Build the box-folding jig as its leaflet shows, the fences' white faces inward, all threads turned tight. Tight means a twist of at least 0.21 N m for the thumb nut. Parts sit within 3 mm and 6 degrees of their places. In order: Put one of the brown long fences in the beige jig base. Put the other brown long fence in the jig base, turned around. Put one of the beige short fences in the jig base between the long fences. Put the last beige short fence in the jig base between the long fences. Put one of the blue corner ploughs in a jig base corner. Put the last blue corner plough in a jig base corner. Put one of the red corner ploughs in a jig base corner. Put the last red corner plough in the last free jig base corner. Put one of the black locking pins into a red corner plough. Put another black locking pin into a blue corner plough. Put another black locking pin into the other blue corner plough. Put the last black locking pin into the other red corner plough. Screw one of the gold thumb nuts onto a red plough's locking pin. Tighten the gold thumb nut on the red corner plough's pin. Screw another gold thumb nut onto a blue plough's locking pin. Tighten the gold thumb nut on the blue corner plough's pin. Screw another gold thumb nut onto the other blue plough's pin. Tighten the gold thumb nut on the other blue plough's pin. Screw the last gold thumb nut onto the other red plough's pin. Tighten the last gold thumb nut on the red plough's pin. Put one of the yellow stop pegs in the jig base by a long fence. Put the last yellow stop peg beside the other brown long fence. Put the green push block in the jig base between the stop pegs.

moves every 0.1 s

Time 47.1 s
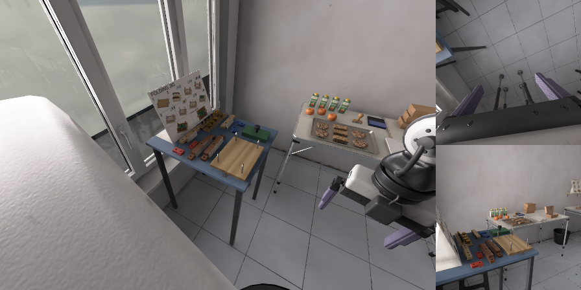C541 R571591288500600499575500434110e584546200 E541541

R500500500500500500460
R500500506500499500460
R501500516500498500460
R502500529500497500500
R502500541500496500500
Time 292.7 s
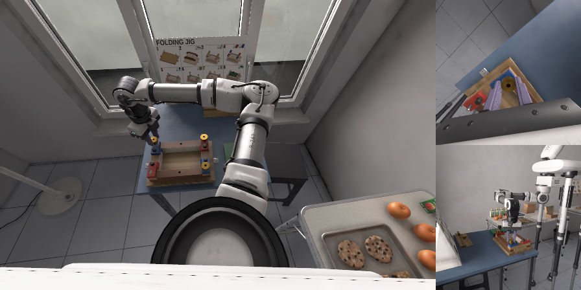C555 R437635349501600501534499594029e526574335 E501555

R500500500
hold
hold
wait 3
R500500500499507499500
R501500500499516499500
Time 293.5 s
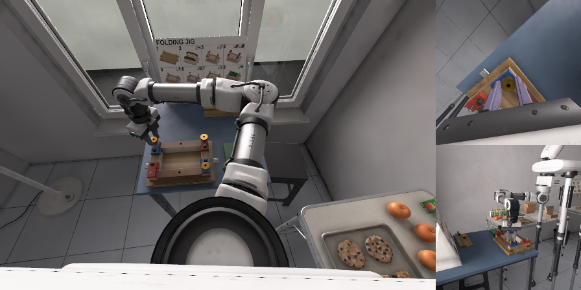C555 R437635349502600500541499591029e526574335 E501555

R501500500499533500500
R500500500499549500500
R500500500499556500500
R500500500499557500500
R500500500499557501500e502505500
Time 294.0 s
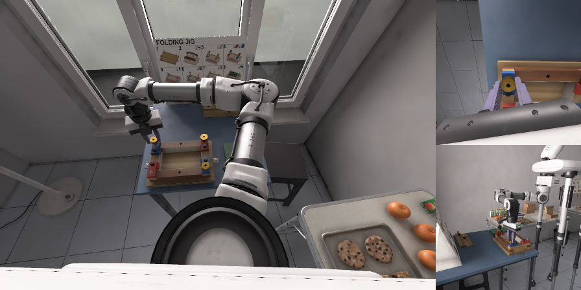C555 R437635349501600499598499521029e526573335 E501555

R500500500499557501500
R500500500499557501500
R500500500499557501500
R500500500499557501500
R499500500499557500500
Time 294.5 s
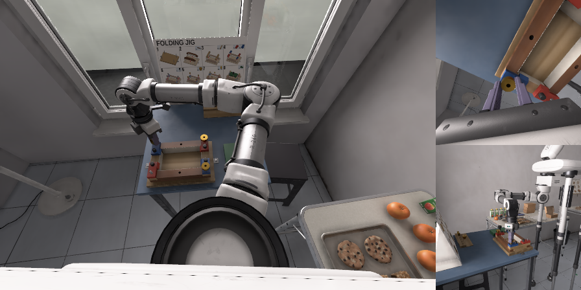C555 R437636349499600499564500424028e527574334 E501555

R499500500499557500500
R499500500499557500500
R500500500499557500500e499501500
R500500500499557500500
R500500500499557500500
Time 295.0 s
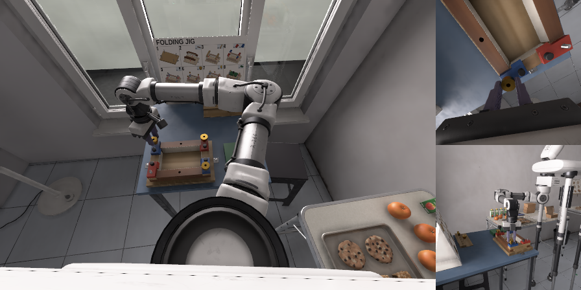C555 R437635349498600500463499407027e527573334 E501555

R500500500499557500500e500499500
R500500500499557500500
R500500500498557500500
R500500500498557500500e499503501
R500500500498557501500
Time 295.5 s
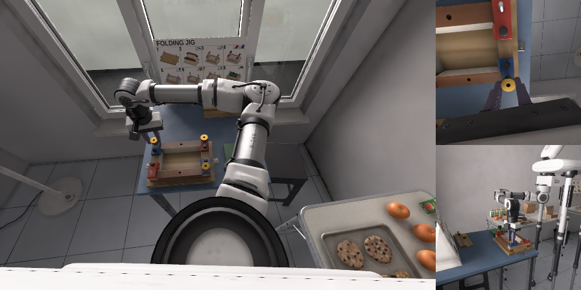C555 R437637349500600501401500488027e527575334 E501555

R500500500498557501500
R500500500498557501500
R500500500499557500500
R500500500499557500500
R500500500499557500500
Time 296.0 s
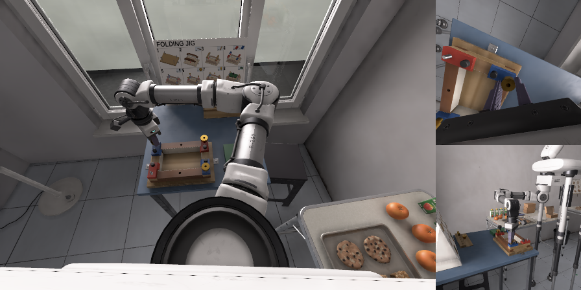C555 R437637349501600501443500582027e526574335 E501555

R500500500499553500500
R500500500499533500500
R500500500499512500500
hold
hold
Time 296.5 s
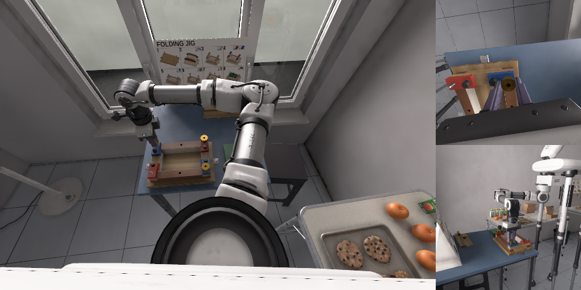C555 R437637349501600501480499598027e526574335 E501555

R500500500500497500510
R500500500500489500500
R500500500500470500500
R500500500500452500500
R500500500501444500500
